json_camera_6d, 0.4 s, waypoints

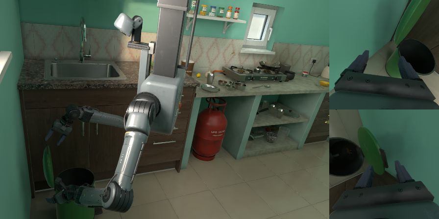R -635 176 1407, -60 78 15, -71 -44 -55, 60. L -570 449 1301, -74 24 63, 54 -34 77, 83. Base. Camera 1481, 13 -90 -41
{"right": {"position": [-0.635, 0.176, 1.407], "rotation": [0.364, 0.433, -0.825, -0.711, -0.443, -0.546], "gripper": 0.060}, "left": {"position": [-0.570, 0.449, 1.301], "rotation": [-0.397, -0.910, -0.122, 0.545, -0.340, 0.766], "gripper": 0.083}, "base": [0.000, 0.000, 0.000]}

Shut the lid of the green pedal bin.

{"right": {"position": [-0.638, 0.176, 1.406], "rotation": [0.363, 0.432, -0.825, -0.709, -0.446, -0.546], "gripper": 0.060}, "left": {"position": [-0.572, 0.448, 1.301], "rotation": [-0.396, -0.910, -0.122, 0.545, -0.339, 0.767], "gripper": 0.083}, "base": [0.000, 0.000, 0.000]}
